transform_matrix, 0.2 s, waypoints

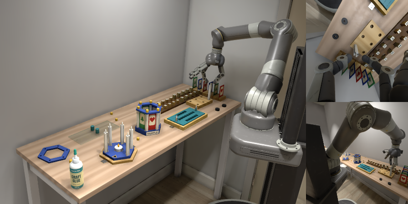R 328 -495 150, 6 1 -100, 98 17 6, 27, tips 0 -26 176, 30 124 157, 0 24 178, -30 125 157. Base. Camera 173 1352 788, 25 -88 -40, -96 -29 4
matrix: -0.170 0.984 0.060 0.328 0.985 0.170 0.012 -0.495 0.002 0.062 -0.998 0.150; gripper: 0.027; thumb: 0.000 -0.026 0.176; index: 0.030 0.124 0.157; middle: 0.000 0.024 0.178; ring: -0.030 0.125 0.157
base: 0.000 0.000 0.000

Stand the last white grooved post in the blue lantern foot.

matrix: -0.170 0.984 0.062 0.328 0.985 0.170 0.006 -0.496 -0.005 0.062 -0.998 0.133; gripper: 0.028; index: 0.030 0.124 0.158
